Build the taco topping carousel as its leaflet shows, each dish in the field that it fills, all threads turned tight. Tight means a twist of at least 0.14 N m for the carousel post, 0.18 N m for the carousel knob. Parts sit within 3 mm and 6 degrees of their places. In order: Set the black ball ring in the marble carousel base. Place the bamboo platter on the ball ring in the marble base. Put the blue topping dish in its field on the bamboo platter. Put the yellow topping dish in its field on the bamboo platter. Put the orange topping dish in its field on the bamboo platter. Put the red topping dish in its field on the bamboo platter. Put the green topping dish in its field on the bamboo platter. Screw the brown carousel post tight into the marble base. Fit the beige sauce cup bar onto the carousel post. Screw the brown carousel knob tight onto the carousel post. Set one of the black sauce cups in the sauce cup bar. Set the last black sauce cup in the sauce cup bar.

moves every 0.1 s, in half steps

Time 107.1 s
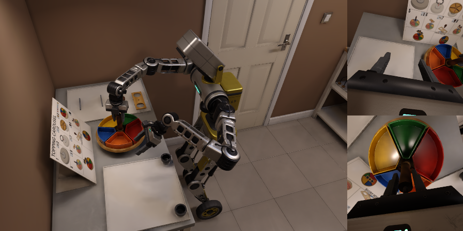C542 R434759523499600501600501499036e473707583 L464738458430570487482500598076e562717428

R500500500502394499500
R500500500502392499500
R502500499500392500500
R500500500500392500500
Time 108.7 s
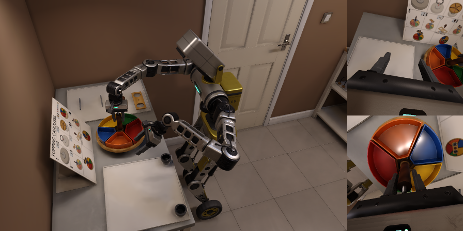C542 R434759523501600501401501484036e473711583 L464738458430570487482500598076e562717428

R500500500500392500500
R500500500499392498500
R500500500499392498500
R500500500500392500500
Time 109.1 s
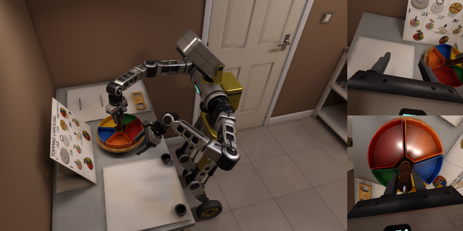C542 R434759523501600501445501417036e473711582 L464738458430570487482500598076e562717428

R498500501500392500500
R500500500502392499500
R500500500502392499500
R500500500500392500500
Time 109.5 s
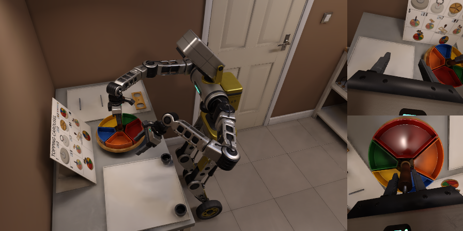C542 R434759523500600502524502403036e473712582 L464738458430570487482500598076e562717428

R500500500500394500500
R500500500500404500500
R500500500500442500500
hold
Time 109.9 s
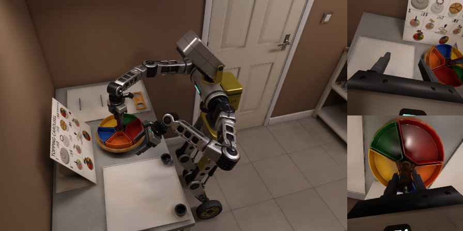C542 R434759523499600501572502431036e473712583 L464738458430570487482500598076e562717428

R500500500502498499500
R500500500502500499464
hold
hold
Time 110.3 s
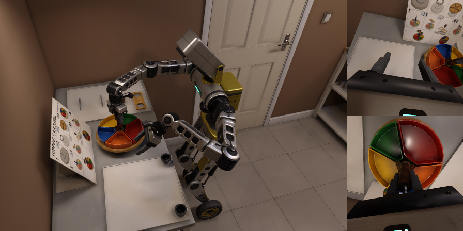C542 R434759523500600502573501431027e473712582 L464738458430570487482500598076e562717428

hold
R498500501501512502500
R498500501501552502500
R498500501501590502500
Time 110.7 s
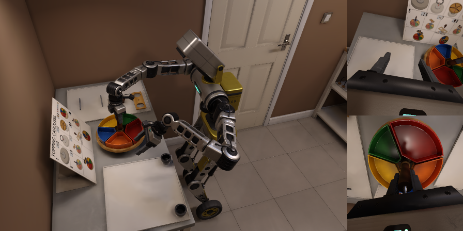C542 R434759523501600502552501414027e473712582 L464738458430570487482500598076e562717428

R498500501501604502500
R498500501501608502500
R498500501502608503500
R498500501502608503500
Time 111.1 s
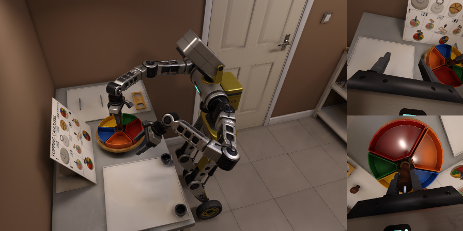C542 R434759523501600501473501404027e473712582 L464738458430570487482500598076e562717428

R498500501502610503500
R500500503501608502500
R500500503503608500500
R498500501503608500500
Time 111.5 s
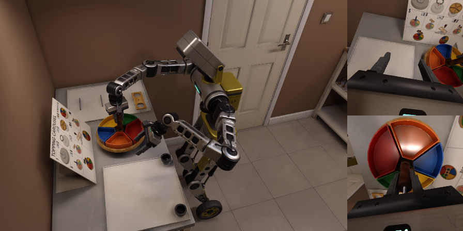C542 R434759523501600500411501455027e473712583 L464738458430570487482500598076e562717428

R498500501503608500500
R498500501503608500500
R498500501500608500500
R498500501500608500500
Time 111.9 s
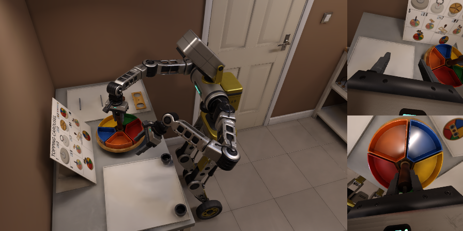C542 R434759523500600500407500536027e473711583 L464738458430570487482500598076e562717428

R498500501500608500500e501490502
R498500501500608500500
R498500501500608500500
R498500501500608500500
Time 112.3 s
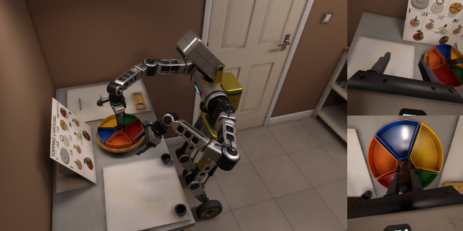C542 R434759523500600500463500593027e473710584 L464738458430570487482500598076e562717428

R498500501501608502500
R498500501501608502500
R498500501501608502500
R498500501501610502500
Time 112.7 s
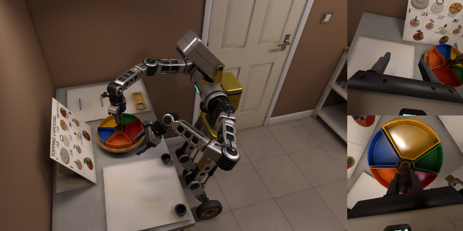C542 R434759523499600500543500590027e473709583 L464738458430570487482500598076e562717428

R498500501501610502500
R498500501501608502500
R498500501501608502500
R498500501501608502500
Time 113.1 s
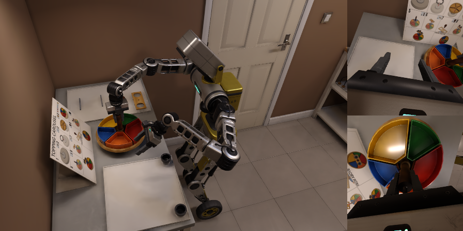C542 R434759523500600500596500528027e473708583 L464738458430570487482500598076e562717428

R498500501501608502500
R498500501501598502500
R498500501501558502500
hold
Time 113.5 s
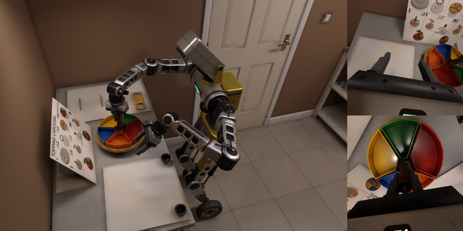C542 R434759523500600501596500472027e473708583 L464738458430570487482500598076e562717428

hold
R498500501501500502510
R498500501501500502509
hold
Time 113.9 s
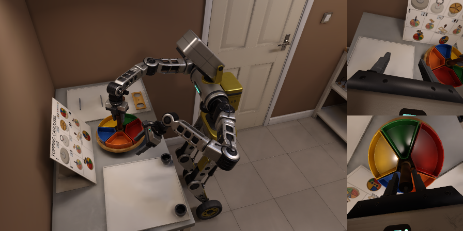C542 R433759523499600501596501472036e473708583 L464738458430570487482500598076e562717428

hold
hold
R500500500500470500500
R500500500500426500500
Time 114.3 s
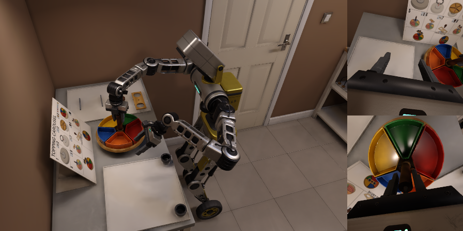C542 R433759523499600501599501489036e473708583 L464738458430570487482500598076e562717428

R500500500500400500500
R500500500500394500500
R500500500500392500500
R502500499502392499500
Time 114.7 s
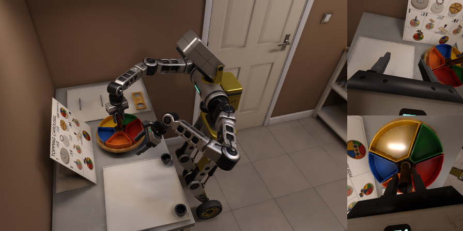C542 R433759523499600500576501565036e473709584 L464738458430570487482500598076e562717428

R502502499502392499500
R502502499500392500500
R500500500500392500500
R500500500500392500500
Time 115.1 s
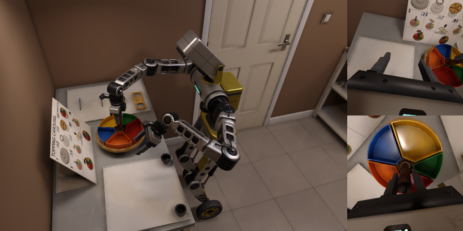C542 R434759523499600500503500600036e473709584 L464738458430570487482500598076e562717428

R500500500500392500500
R500500500500392500500
R500500500499392498500
R500500500499392498500
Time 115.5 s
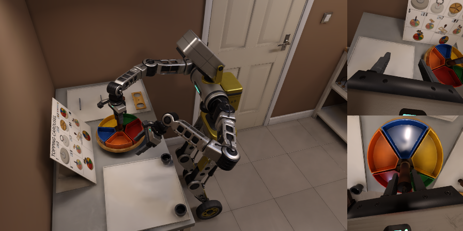C542 R434759523500600499429501570036e473710584 L464738458430570487482500598076e562717428

R500500500500392500500
R500500500500392500500
R500500500500392500500
R500500500500392500500
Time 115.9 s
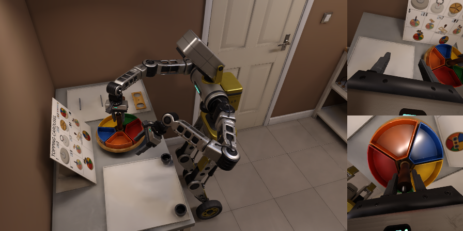C542 R434759523501600500400501494036e473711583 L464738458430570487482500598076e562717428

R500500500500392500500
R500500500502392499500
R500500500502392499500
R500500500500392500500
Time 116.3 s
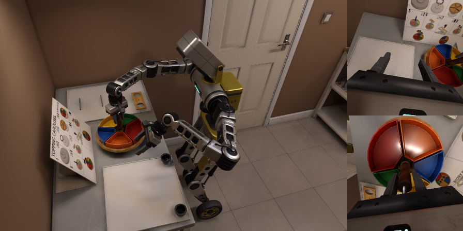C542 R434759523501600501437502423036e473712582 L464738458430570487482500598076e562717428

R500500500500392500500
R498500501500392500500
R500500500499392498500
R500500500500392497500
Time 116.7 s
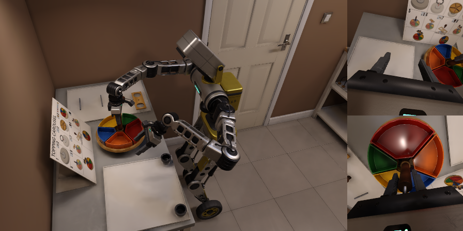C542 R434759523501600501514501401036e473712582 L464738458430570487482500598076e562717428

R498500501502394499500
R500500500500394500500
R500500500500420500500
R500500500500464500500
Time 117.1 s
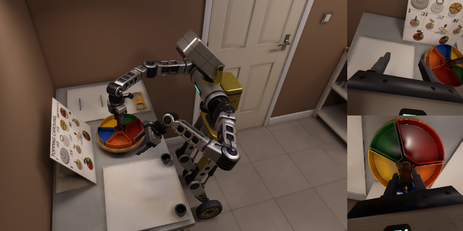C542 R434759523500600502572502431036e473712582 L464738458430570487482500598076e562717428

hold
R500500500500500500464
hold
hold
hold
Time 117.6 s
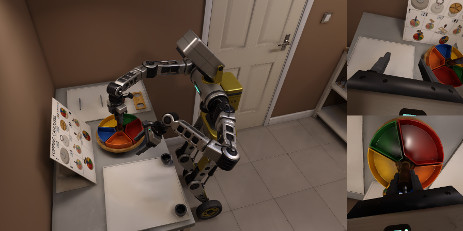C542 R434759523500600502573501432027e473712582 L464738458430570487482500598076e562717428

hold
R500500503501530502500
R500500503501572502500
R498500501501598502500
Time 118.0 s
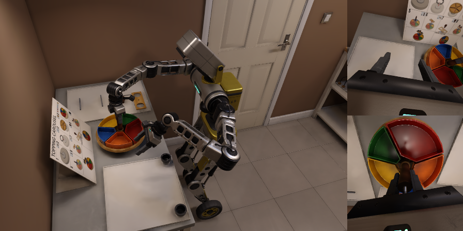C542 R434759523500600501545501410027e473712582 L464738458430570487482500598076e562717428

R498500501501606502500
R498500501501606502500
R500500503501606502500
R500500503501606502500
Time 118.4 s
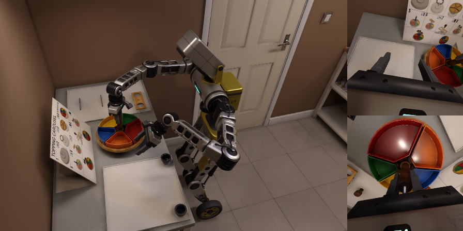C542 R434759523501600500465501406027e473712582 L464738458430570487482500598076e562717428

R498500501503606500500
R498500501503606500500
R498500501503606500500
R500500503503606500500
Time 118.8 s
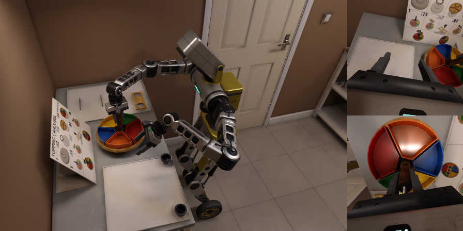C542 R434759523501600500408501461027e473712583 L464738458430570487482500598076e562717428

R498500501503606500500
R498500501503606500500
R498500501502606499500
R498500501502606499500e503490500
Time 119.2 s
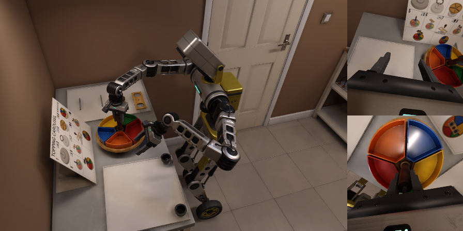C542 R434759523500600499408501540027e473711584 L464738458430570487482500598076e562717428

R498500501500606500500
R498500501500606500500
R498500501500606500500
R498500501500608500500
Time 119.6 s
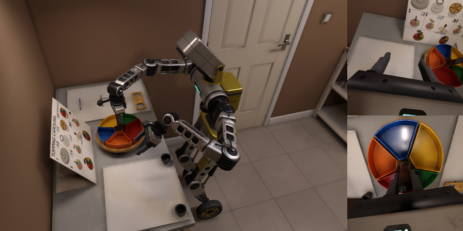C542 R434759523499600500465500594028e473710584 L464738458430570487482500598076e562717428

R498500501500608500500
R498500501499608498500
R498500501499608498500
R498500501500608500500
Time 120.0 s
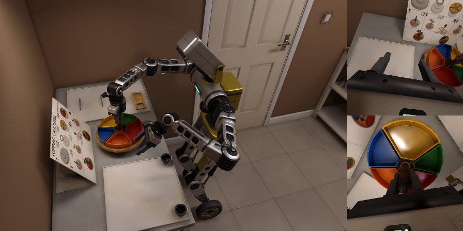C542 R433759523499600501544500590027e473709584 L464738458430570487482500598076e562717428

R500502500498608501500
R502502499498608501500
R502502499498606501500
R500500500498580501500
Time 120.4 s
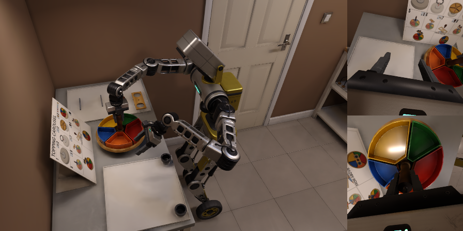C542 R434759523499600502594500533028e473708583 L464738458430570487482500598076e562717428

R500502500498536501500
R499500498498510501500
hold
hold
R499502498498500501517
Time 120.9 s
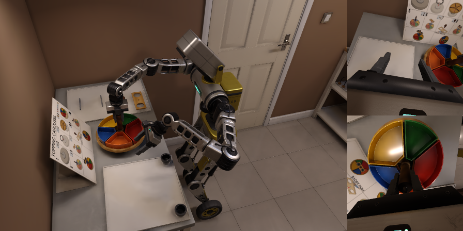C542 R434759523499600502597500525027e473708583 L464738458430570487482500598076e562717428

hold
hold
R500500500
hold
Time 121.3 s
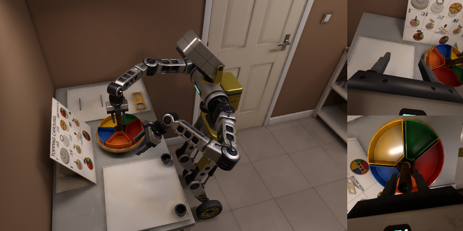C542 R434759523499600501597501525044e473708583 L464738458430570487482500598076e562717428

hold
hold
hold
R500500500500454500500
R500500500502408499500
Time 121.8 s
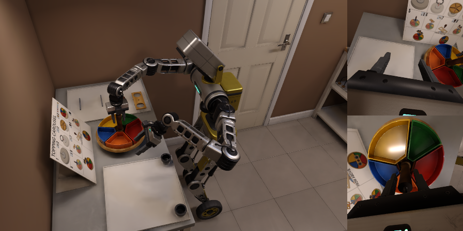C542 R434759523499600501588501547044e473708583 L464738458430570487482500598076e562717428

R500500500502392499500
R500500500502390499500
R500500500502392499500
R500500500500392500500
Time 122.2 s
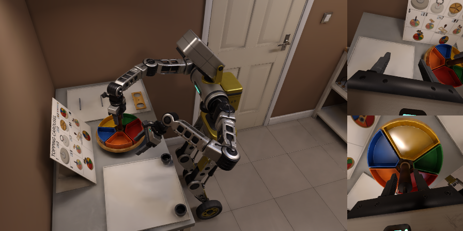C542 R434759523499600501524499597044e473709583 L464738458430570487482500598076e562717428

R500500500500392500500
R500500500502392499500
R500500500502390499500
R500500500500398500500
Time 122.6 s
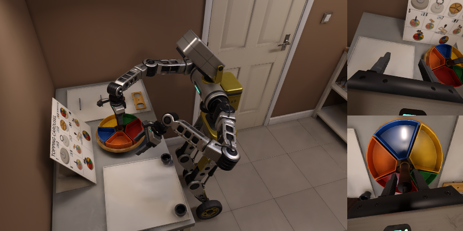C542 R434759523499600501445499583044e473710583 L464738458430570487482500598076e562717428

R500500500500438500500
hold
R500500500500496500500
R500500500500500500460
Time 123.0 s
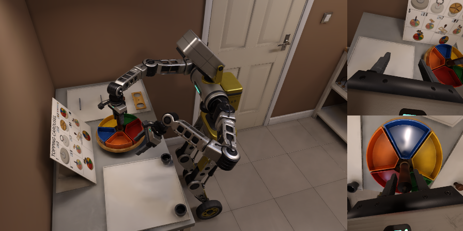C542 R434759523499600501430499572040e473710583 L464738458430570487482500598076e562717428

R500500500500502500460
R498500501501502502472
hold
R498500501501508502500
R498500501501544502500
